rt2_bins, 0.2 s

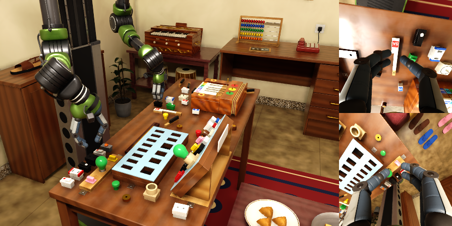R 443 -398 1019, 0 0 -100, -42 -91 0, 24, tips 0 -21 145, 12 20 147, -12 20 147. L 235 224 887, 0 0 -100, -24 97 0, 19, tips 0 18 146, 12 -17 147, -12 -17 147. Base. Camera 1099 -889 1511, -52 72 -45, 81 58 0

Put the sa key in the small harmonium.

0 128 128 128 128 128 128 206 128 128 128 128 128 128 128 128 128 128 128 120 128 128 128 217 128 128 128 128 128 128 128 128 128 128 128 128
